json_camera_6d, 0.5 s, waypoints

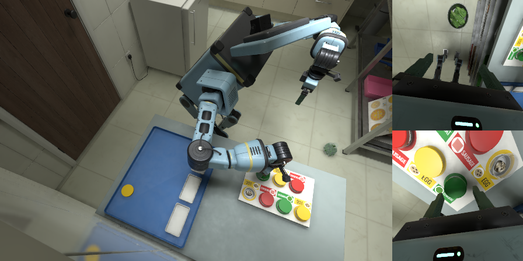R 324 191 960, 0 50 87, -79 53 -30, 68. L 506 -175 972, 0 50 86, -52 74 -43, 110. Base. Camera 1009, 0 -50 -86
{"right": {"position": [0.324, 0.191, 0.960], "rotation": [0.609, 0.686, -0.398, -0.793, 0.530, -0.301], "gripper": 0.068}, "left": {"position": [0.506, -0.175, 0.972], "rotation": [0.853, 0.450, -0.266, -0.523, 0.738, -0.427], "gripper": 0.110}, "base": [0.000, 0.000, 0.000]}

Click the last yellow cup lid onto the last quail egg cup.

{"right": {"position": [0.141, 0.204, 0.943], "rotation": [0.589, 0.701, -0.402, -0.808, 0.509, -0.296], "gripper": 0.068}, "left": {"position": [0.506, -0.175, 0.972], "rotation": [0.853, 0.449, -0.266, -0.522, 0.738, -0.427], "gripper": 0.110}, "base": [0.000, 0.000, 0.000]}
